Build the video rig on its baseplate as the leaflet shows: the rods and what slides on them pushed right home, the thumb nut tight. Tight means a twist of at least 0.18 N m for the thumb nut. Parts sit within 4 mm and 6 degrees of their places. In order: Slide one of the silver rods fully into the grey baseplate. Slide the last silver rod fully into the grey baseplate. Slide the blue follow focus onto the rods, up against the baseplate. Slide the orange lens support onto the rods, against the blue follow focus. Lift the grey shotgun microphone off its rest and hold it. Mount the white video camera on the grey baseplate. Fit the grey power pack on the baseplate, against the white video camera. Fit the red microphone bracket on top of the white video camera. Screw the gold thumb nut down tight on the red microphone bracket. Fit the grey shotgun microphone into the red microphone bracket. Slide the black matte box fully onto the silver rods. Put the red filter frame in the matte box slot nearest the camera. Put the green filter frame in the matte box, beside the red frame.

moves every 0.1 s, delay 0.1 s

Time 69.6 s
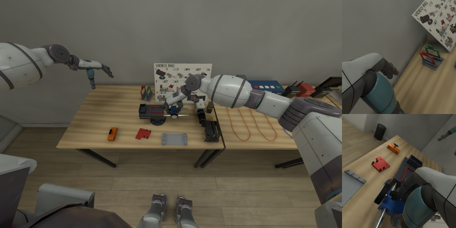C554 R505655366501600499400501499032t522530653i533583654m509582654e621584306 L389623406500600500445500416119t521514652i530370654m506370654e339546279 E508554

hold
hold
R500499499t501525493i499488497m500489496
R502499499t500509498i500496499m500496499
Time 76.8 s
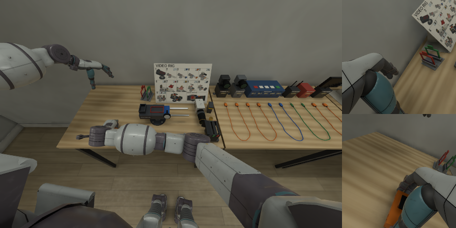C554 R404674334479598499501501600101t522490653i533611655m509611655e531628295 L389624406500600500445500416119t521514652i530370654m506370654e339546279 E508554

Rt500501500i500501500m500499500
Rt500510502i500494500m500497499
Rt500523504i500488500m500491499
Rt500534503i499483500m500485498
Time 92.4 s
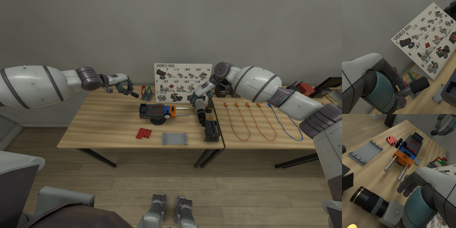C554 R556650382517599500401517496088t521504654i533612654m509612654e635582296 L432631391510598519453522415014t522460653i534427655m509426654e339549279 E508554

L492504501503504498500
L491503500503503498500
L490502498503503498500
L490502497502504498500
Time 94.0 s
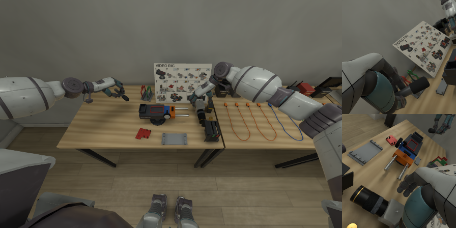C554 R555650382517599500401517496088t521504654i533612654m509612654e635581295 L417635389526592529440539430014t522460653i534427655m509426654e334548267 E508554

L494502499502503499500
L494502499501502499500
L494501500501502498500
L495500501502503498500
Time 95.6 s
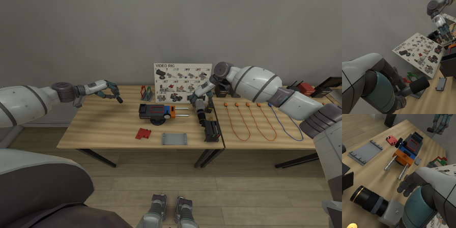C554 R555650381517599500401517496088t521504654i533612654m509612654e635581295 L408638389538586533434551444014t522460653i534427655m509426654e334559261 E508554

L481506499504508495500e504528493
L472510498506511492500e508541495
L473511498505511492500e511543497
L479506500504509493500e512538500
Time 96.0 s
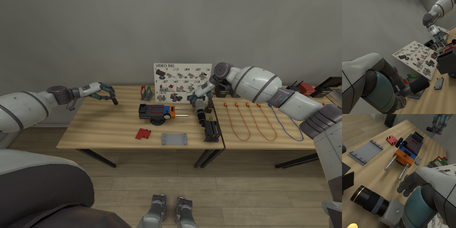C554 R555651381517599500401517496088t521504654i533612654m509612654e635581295 L400640387550580533433560456014t522460653i534427655m509426654e336570258 E508554

L488503500502506496500e509525501
L496504499e504510501
L500499501500500500500
hold
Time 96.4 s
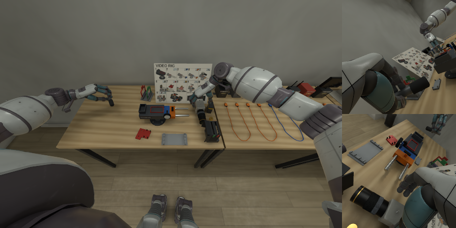C554 R555650381517599500401517496088t521504654i533612654m509612654e635582295 L395641387556576532434565462014t522460653i534427655m509426654e339581258 E508554

hold
hold
R500508500t500501499i500496500m500497500
R500519500500499499500t500504499i500493500m500495500
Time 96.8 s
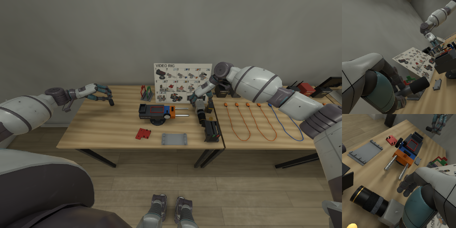C554 R555650381517599500401517496088t521504653i533612654m509612654e635581295 L395641387556576532434565462014t522460653i534427655m509426654e339581258 E508554

R500528499t500505500i500493500m500495500
R500528501t500506500m500495500
R501523501t500507501i500496501m500497500
R500515500t500501500i500500501m500499500
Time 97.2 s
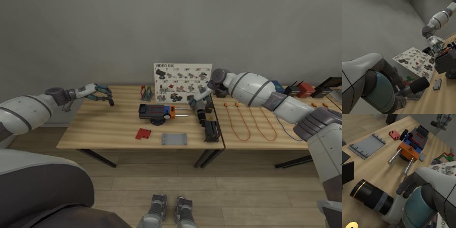C554 R555661381517598500402517495075t521510653i533605654m509606654e632586295 L395641387556576532434564462014t522460653i534427655m509426654e339581258 E508554

R500507499t500501500m500499500
Rt500499500i500501500
hold
hold
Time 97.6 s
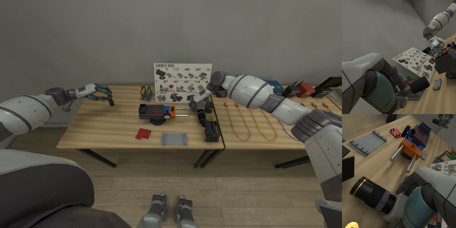C554 R555664381517598500402517495073t521511653i533605655m509605654e632588295 L395641387556576532434565462014t522460653i534427655m509426654e339581258 E508554

Rt500504500i500498500m500497500
Rt500505500i500496500m500495500
Rm500495500
R500500500t500504500i500496500m500495500
Rt500504500i500495500m500495500
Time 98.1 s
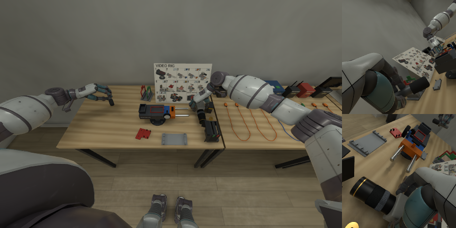C554 R555664381517598500402517495065t522515653i533601655m509600654e632588295 L395641387556576532434565462014t522460653i534427655m509426654e339581258 E508554

Rt500504500i500495500m500495500
Rt500504500i500495500m500495500
Rt500499500i500494500m501500500
Rt500504499i500497499m500498499
Rt501518498i500492499m500492498
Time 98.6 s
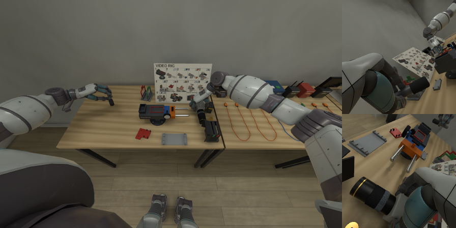C554 R555664381517598500402517495058t521517653i533595655m509595655e632588295 L395641387556576532434565462014t522460653i534427655m509426654e339581258 E508554

Rt502531494i499487497m499486496
Rt503534493i499485497m499485496
Rt503534492i498483497m499483496
hold
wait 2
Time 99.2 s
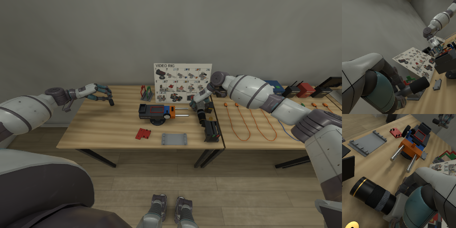C554 R555664381517598500402517495053t521520653i533594655m509593654e632588295 L395641387556576532434565462014t522460653i534427655m509426654e339581258 E508554

hold
R500494500
R500486500e504491501
R500473501e506486501
R499462501e507483501 L500499499
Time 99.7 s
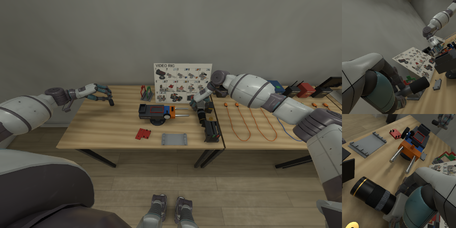C554 R555661381518598500402518495053t522521653i533594655m509594655e632586294 L395641387556576532434565462014t522460653i534427655m509426654e339581258 E508554

R499451499e508480502
R499445499e508477502
R498445499500499500500e506478504
R494453498500497500500e502481506
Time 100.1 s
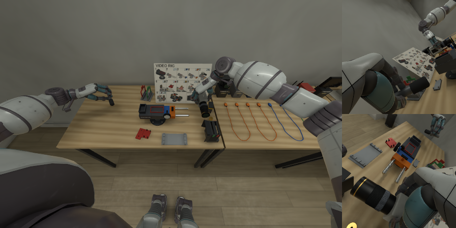C554 R555640381518598501402518495053t522521653i533594655m509594655e636579296 L396641388556576532434565462014t522460653i534427655m509426654e339581258 E508554

R486467496499492500500e496488511 L500502499
R477475495499486500500e488491516
R465483492499479500500e479495522
R455485490500473500500e471496526
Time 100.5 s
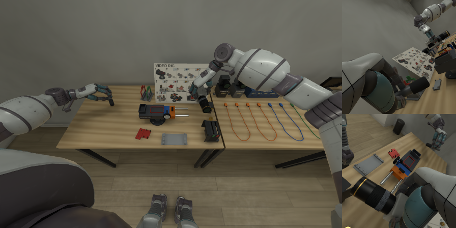C554 R548628379517598503404517480053t522521653i533594655m509594655e634573299 L395642387556576532434564462014t522460653i534427655m509426654e339581258 E508554

R449488488500469500500e464497530
R447489487500468499500e460497531
R447490487500467500500e457496531
R447490488500467500500e454495530
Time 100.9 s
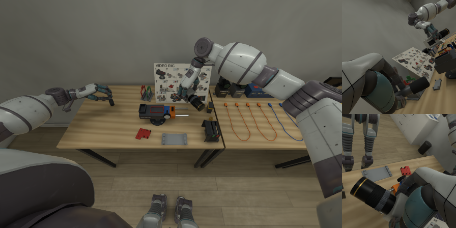C554 R527623375513598511423518439053t522521653i533594655m509594655e620572311 L396642387556576532434564462014t522460653i534427655m509426654e339581258 E508554

R448493488499467500500e451496528
R447496487499468499500e449496526
R448497487500468499500e449496523
R450498488500469500500e451487521
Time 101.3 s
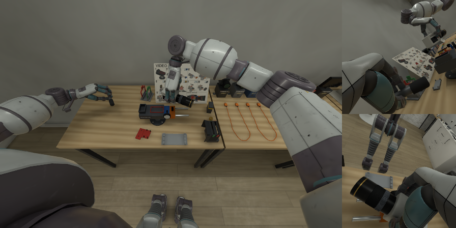C554 R504621370506599516461517410053t522521653i533594655m509594655e600570323 L396642387556576532434564462014t522460653i534427655m509426654e339581258 E508554

R458501490500474500500t501533492i499482496m500483494e459480518
R468504493500480500500e467486512
R480513494500487500500e477500506
R488519496500492500500e485508502
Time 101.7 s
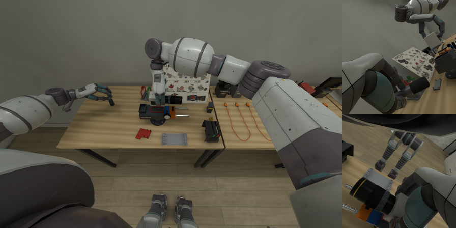C554 R488623366500599517495517402053t521521653i534594655m510594654e582565331 L396642387556576532434565462014t522460653i534427655m509426654e340581258 E508554

R495519498500496500500e492509499
R498515500e497507499
R500507500501500500500e499503499
Rt503533493m499482495e500502499
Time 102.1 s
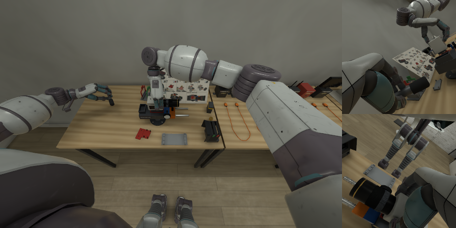C554 R485631366499599517500517401053t520521653i534594655m510594654e577568331 L396641387556576532434564462014t522460653i534427655m509426654e339581258 E508554

Lt501482494i499508497m499509496
R500498499
hold
hold
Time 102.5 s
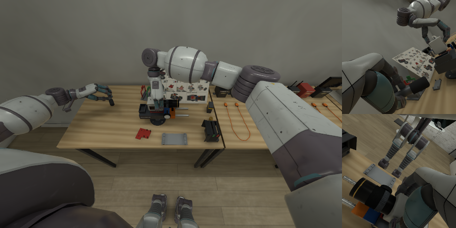C554 R485632366499599517500517401053t521521653i534594655m510594655e577569331 L396642387556576532434564462014t522461653i534427654m509426654e339581259 E508554

R500502501499501500500
R499507501t504533493
R499509500499501500500
R500507500
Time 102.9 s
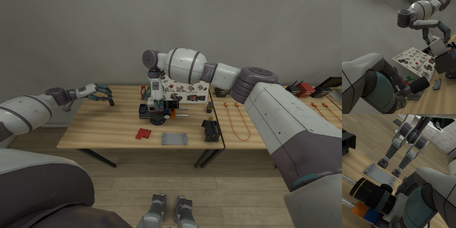C554 R485634366499599516499516401053t521520653i534594655m510594655e576570331 L396642387556576532434564462014t522461653i534427654m509426654e339581258 E508554

R500506500500501500500
R500505500
R499503500
hold
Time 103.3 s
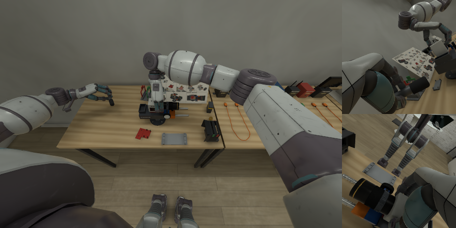C554 R485637366499599515498515401053t522520653i534593655m510594654e576572331 L395642388556576532434564462014t522461653i534427654m509426654e339581259 E508554

R500502500500500499500
hold
R501503500t503526495i498488498m499487496
Rt501509499i499496500m500496499
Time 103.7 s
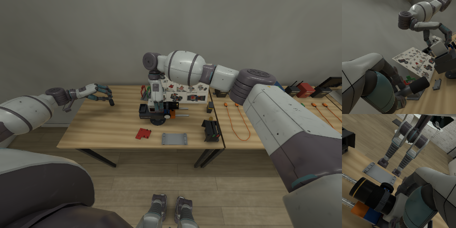C554 R485637366500599515499515401053t521520653i534593654m510594654e576572331 L396642387556576532434565462014t522461653i534427654m509426654e340581259 E508554

R500502500t500499500i501500500m500501500
Ri501501500
Ri500501500m500501500
Rt500501500i500501500m500501500
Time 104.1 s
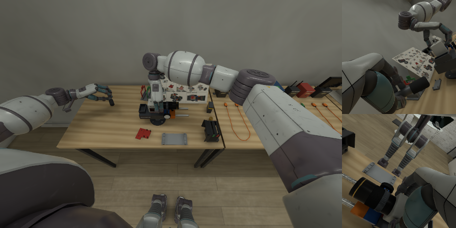C554 R485637366500599515498515401057t521517653i534595655m510595655e576572330 L396642387556576532434564462014t522461653i534427654m509426654e339581259 E508554

Rt500498500i500503500m500503500
Rt500494500i500507500m500507500
Rt501492500i500509500m500509500
Rt500495500i499506500m499506500
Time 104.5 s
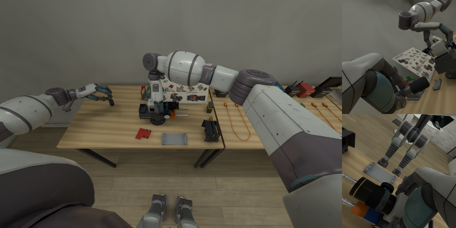C554 R485637366500599515498515401066t521514653i534600655m510601655e576572330 L396642387556576532434565462014t522461653i534427654m509426654e339581259 E508554

Rt500501500i499500500m499500500
R500495500t500499500i500502500m499501500
R500487500t500496500i500505500m500505500e502491503
R500474500t500492500i500509500m500509500e503484504
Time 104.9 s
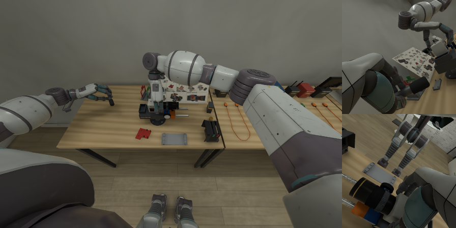C554 R485636366500599515498515401073t521511653i534605655m509604655e576572330 L396642387556576532434565462014t522461653i534427654m509426654e339581258 E508554

R501463500t500493500e504481504
R503458501e506471505
R507463501499501500500e508465505
R516472504e514473501
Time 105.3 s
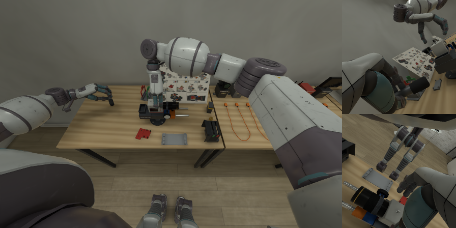C554 R486621366500599516498516401089t521503653i533612655m509612655e578563332 L396641387556576532434565462014t522461653i534427654m509426654e339581258 E508554

R528482506498501500500e521487497
R540492509497502500500e529496493
R552496512497503500500e535498490
R558499514497502500500e538492488
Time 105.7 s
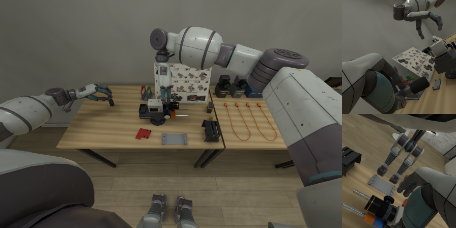C554 R499614369500599513496513401089t521503653i533612655m509613655e587556331 L396642387556576532434565462014t522461653i534427654m509426654e340581258 E508554

R560504514497502500500e537484488
R558512513497503500500e533491488
R555520513497503500500e529503487
R553528512497503500500e524511487
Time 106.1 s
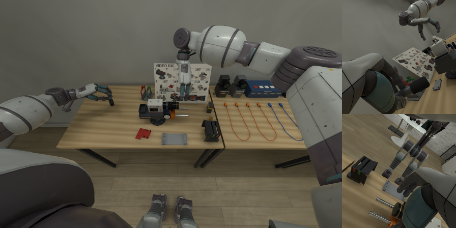C554 R524617375500600509492509401089t521503653i533612655m509613655e602552326 L396641387556576532434565462014t522461653i534427654m509426654e339581259 E508554

R552530513498502499500e521512488
R552530513498502499500e518511489
R552532511497502499500e515513490
R552531511498502500500e513512490
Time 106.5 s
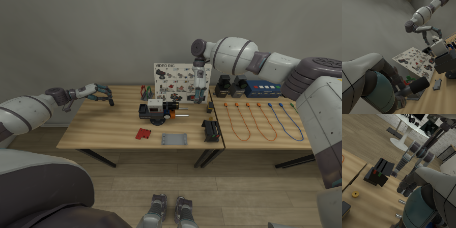C554 R546630379500600504488504401089t521503653i533612655m509613655e611557321 L396642387556576532434564462014t522461653i534427654m509426654e339581258 E508554

R551530512498502500500e510511491
R548530512498503499500e506511494
R543529510498502499500e503512496
R533523508499501499500e501509497
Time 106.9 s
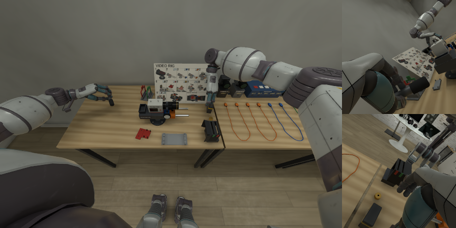C554 R567643384499600500485500401089t521503653i533612655m509613655e615562317 L395642387556576532434564462014t522461653i534427654m509426654e339581258 E508554

R522515506500501499500e499505498
R511510502
hold
hold
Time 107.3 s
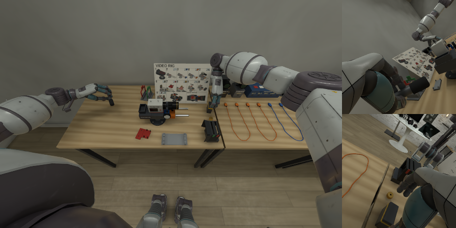C554 R576650386499600499484499401089t521503653i533612655m509613655e616565316 L396642387556576532434565462014t522461653i534427654m509426654e339581258 E508554

R500499501500500500500
hold
hold
R499506500t500503500i500497500m500496500
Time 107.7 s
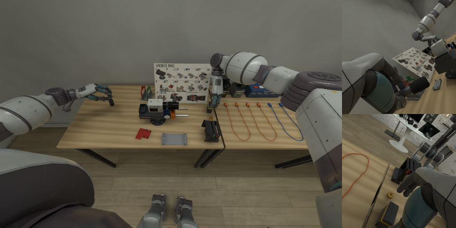C554 R576649386499600499484499401089t521503653i533612655m509613655e615565316 L396642387556576532434565462014t522461653i534427654m509426654e339581258 E508554

R500514500t500504500i500495500m500495500
R500523500t500504500m500495500
R500528501t500504500i500495500m500495500
R500527501t500504500i500495500m500495500
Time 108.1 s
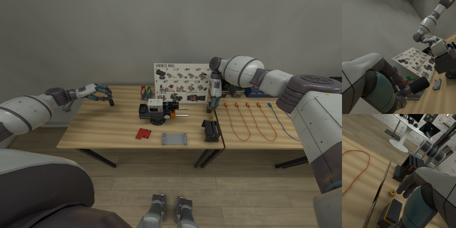C554 R576656386499600499484499401080t521507653i533608655m509607655e614568317 L396642387556576532434565462014t522461653i534427654m509426654e339581259 E508554

R500519500t500504500i500495500m500495500e494507502
R500509500t500504500i500495500m500495500
R500503499t500504500i500495500m500495500
Rt500504500i500495500m500495500
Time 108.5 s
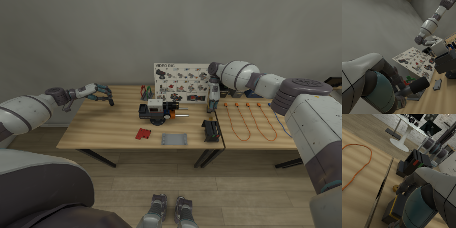C554 R576663387499600499484499401069t521512653i533601655m509601655e611572317 L396641387556576532434565462014t522461653i534427654m509426654e339581258 E508554

Rt500504500i500495500m500495500
Rt500504500i500495500m500495500
Rt500504500i500495500m500495500
Rt500504500i500495500m500495500
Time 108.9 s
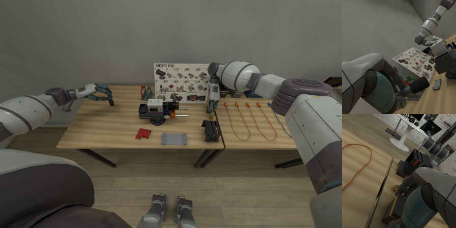C554 R576664386499600499484499401058t521516653i533595655m509595655e611572317 L396641387556576532434565462014t522461653i534427654m509426654e339581258 E508554

Rt500504500i500495500m500495500
Rt500501500i500499500m500499500
Rt501514498i500494499m500494498
Rt502527495i499489497m500489496
Rt502534493i499484497m500485495
hold
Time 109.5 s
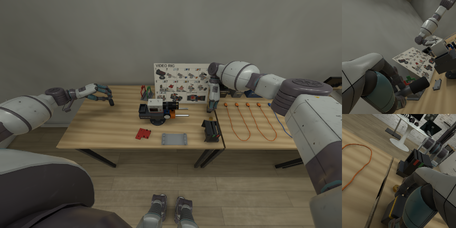C554 R576664386499600499484499401051t522520653i534591655m509591654e611572317 L396642387556576532434565462014t522461653i534427654m509426654e339581258 E508554

Rt502534492i498482496m499483495
Rt503534492
R500496500
R499489500
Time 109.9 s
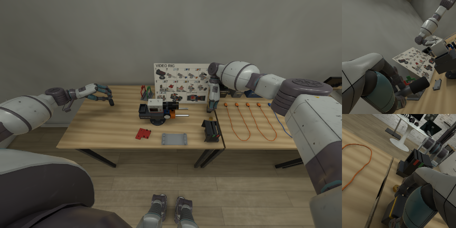C554 R576664386499600500484499401050t521520653i534591655m509591654e611572317 L396641387556576532434565462014t522461653i534427654m509426654e339581258 E508554

R495478500
R490469498
R479462496500499500500e505482502
R466458494e500480505
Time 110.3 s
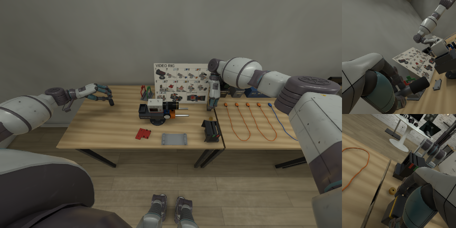C554 R574655386499600500484500401050t521520653i533591655m509591654e613569317 L395641387556576532434565462014t522461653i534427654m509426654e339581258 E508554

R456457493499499500500e495482507
R452458492499498500500e491484509
R452459491e489483510
R452457492500498501500e486471512
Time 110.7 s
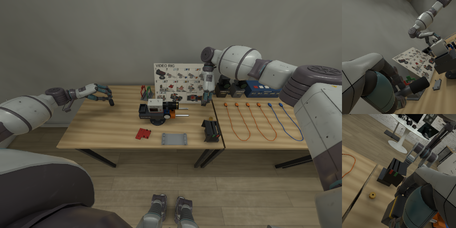C554 R557638383500600500486500401050t521520653i533591655m509591654e612561319 L396642387556576532434564462014t522461653i534427654m509426654e339581258 E508554

R452457492500498501500e482469513
R452457492e480475513
R451459492499498501500e478482512
R452460492e476483512
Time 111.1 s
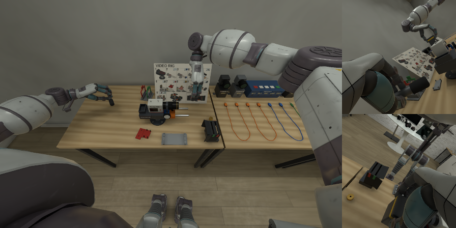C554 R537620380500600500489500401050t521520653i533591655m509591654e605550325 L396642387556576532434565462014t522461653i534427654m509426654e339581259 E508554

R450466492500498500500e472485512
R448478491500498500500e468491513
R443490490500497500500e463498513
R439495490e458500513
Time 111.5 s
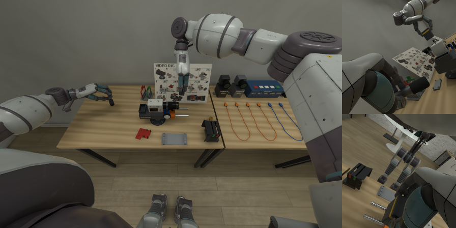C554 R516606376500600500492500400050t521520653i533591655m509591654e593544330 L396642387556576532434564462014t522461653i534427654m509426654e339581259 E508554

R437498490500498501500e454500511
R437500489500497501500e452502510
R437500489500497501500e450502508
R437500489500498500500e448502506
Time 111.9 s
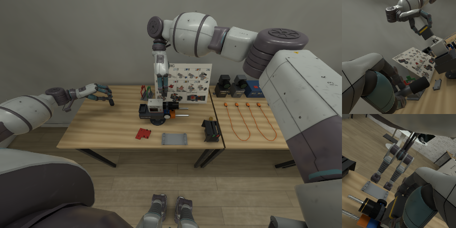C554 R489605372500600500496500400050t521520653i533591655m509590654e574544335 L396642387556576532434564462014t522461653i534427654m509426654e339581259 E508554

R443502490501498500500e451502503
R450507491501498501500e456504501
R462516493501498501500e465509499
R472527495e472515499
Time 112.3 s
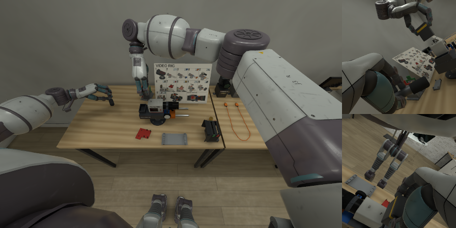C554 R465606367501600500499500400050t521520653i533591655m509590654e553545337 L396642388556576532434565462014t522461653i534427654m509426654e340581259 E508554

R483534497e481524498
R490533499e488525498
R496527500e494518498
R498522499500499500500e496512498
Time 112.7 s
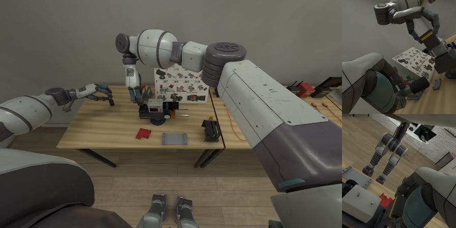C554 R456619366500600500500500400050t521520653i533591655m509590654e543554335 L396642387556576532434565462014t522461653i534427654m509426654e340581258 E508554

R500514499
hold
hold
R500499500
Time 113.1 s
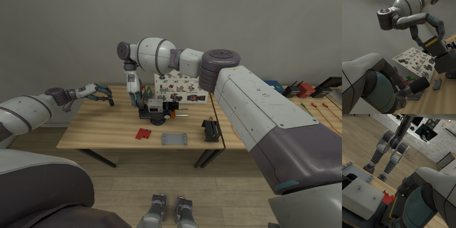C554 R455626366500600500501500400050t521520653i533591655m509590654e542557335 L396641387556576532434565462014t522461653i534427654m509426654e339581258 E508554

hold
R500504500
R501509501500501500500
R501512501
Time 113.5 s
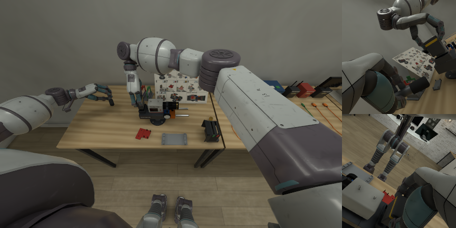C554 R455626366500600500501500400050t521520653i533591655m509590654e541558335 L396642387556576532434565462014t522461653i534427654m509426654e339581258 E508554

R501510501
R500506500
R500502500
hold
